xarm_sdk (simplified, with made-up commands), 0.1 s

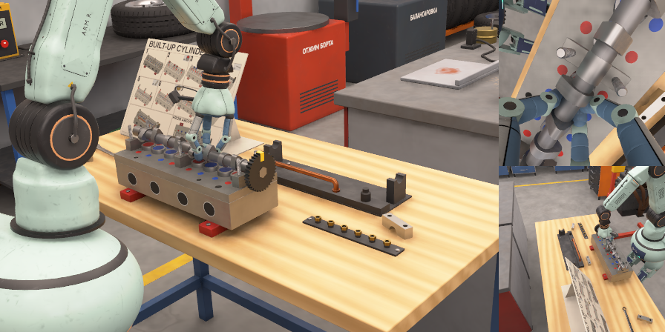R 322 -74 128, -18 8 -98, 96 -20 -19, 9, tips 0 -29 146, 5 0 145, -3 -2 145. Base. Camera -793 -885 655, 78 50 -38, 51 -86 -6
arm.set_servo_cartesian([322.4, -74.1, 127.9, -168.9, -2.2, 77.6])
arm.set_gripper_position(57)
arm.move_thumb(0.0, -29.5, 145.9)
arm.move_index(5.2, 0.3, 144.6)
arm.move_middle(-3.1, -1.6, 145.2)
base.move(0.0, 0.0, 0.0)

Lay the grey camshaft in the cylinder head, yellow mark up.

arm.set_servo_cartesian([321.9, -74.3, 125.5, -168.6, -2.2, 77.6])
arm.set_gripper_position(264)
arm.move_thumb(0.0, 8.3, 123.5)
arm.move_index(-34.3, -19.4, 98.6)
arm.move_middle(37.1, -21.4, 97.0)
